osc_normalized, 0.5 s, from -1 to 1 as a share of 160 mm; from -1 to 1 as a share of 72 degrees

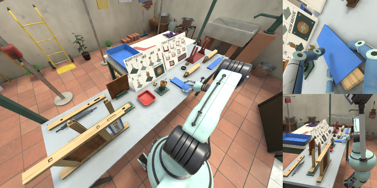R 233 -568 858, 89 0 -46, -46 -1 -89, 71, tips 0 -21 147, 47 27 147, -48 27 147. Base. Head -41 52. Camera 29 161 1520, 47 -40 -79, -65 -76 0

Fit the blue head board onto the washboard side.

[0.000, 0.000, 0.000, 0.000, 0.000, 0.000, 0.09, 0.000, 0.049, 0.000, 0.000, 0.000, 0.000, 0.000, 0.000, 0.000, 0.000, 0.000, 0.000, 0.000, 0.000]
